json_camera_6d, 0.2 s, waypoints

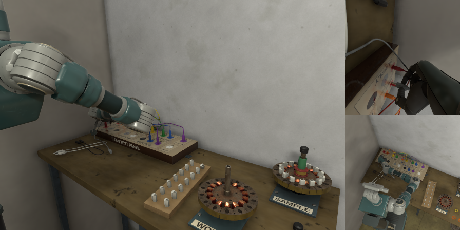R -340 30 1204, 48 25 84, -85 -11 52, 2, tips 19 34 106, 19 57 108, 6 45 62, -11 43 56, -22 42 51. Base. Camera 439, -3 -96 -28
{"arm": {"position": [-0.340, 0.030, 1.204], "rotation": [-0.225, 0.962, -0.155, -0.846, -0.114, 0.521], "gripper": 0.002, "thumb": [0.019, 0.034, 0.106], "index": [0.019, 0.057, 0.108], "middle": [0.006, 0.045, 0.062], "ring": [-0.011, 0.043, 0.056], "little": [-0.022, 0.042, 0.051]}, "base": [0.000, 0.000, 0.000]}

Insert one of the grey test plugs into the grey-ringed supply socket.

{"arm": {"position": [-0.340, 0.042, 1.208], "rotation": [-0.232, 0.960, -0.156, -0.846, -0.120, 0.519], "gripper": 0.001, "thumb": [0.018, 0.040, 0.104], "index": [0.020, 0.052, 0.106], "middle": [0.006, 0.045, 0.063], "ring": [-0.010, 0.043, 0.056], "little": [-0.022, 0.042, 0.051]}, "base": [0.000, 0.000, 0.000]}
